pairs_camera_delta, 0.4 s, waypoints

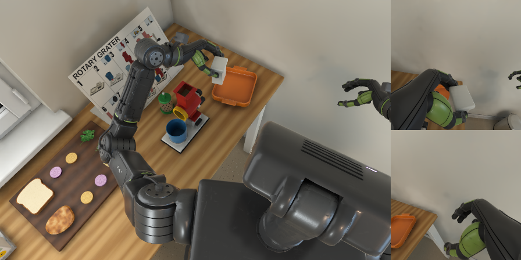R 484 -113 905, -57 6 82, 48 -79 38, 51, tips 15 14 124, 24 79 126, 6 80 125, -10 40 66, -21 39 59. L 68 -192 848, 74 50 45, -31 84 -44, 40, tips 16 -17 124, 24 -72 125, 6 -72 125, -10 -43 55, -22 -42 51. Base. Camera 1003, -6 -46 -88

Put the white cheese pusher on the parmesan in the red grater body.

R: position x=+0 y=+0 z=+0 rotation rx=-0.1 ry=-0.2 rz=-0.8 grip=+1 thumb thumb_x=+0 thumb_y=+0 thumb_z=+0 index index_x=+0 index_y=+0 index_z=+0 middle middle_x=+0 middle_y=+0 middle_z=+0 ring ring_x=+0 ring_y=+0 ring_z=+0 little little_x=+0 little_y=+0 little_z=+0 | L: position x=-54 y=-43 z=-4 rotation rx=+0.6 ry=+5.6 rz=+11.1 grip=-15 thumb thumb_x=+2 thumb_y=-22 thumb_z=-4 index index_x=-2 index_y=+11 index_z=-2 middle middle_x=-1 middle_y=+11 middle_z=-4 ring ring_x=+0 ring_y=+0 ring_z=+0 little little_x=+0 little_y=+0 little_z=+0 | base forward=+0 left=+0 turn_left=-0.1
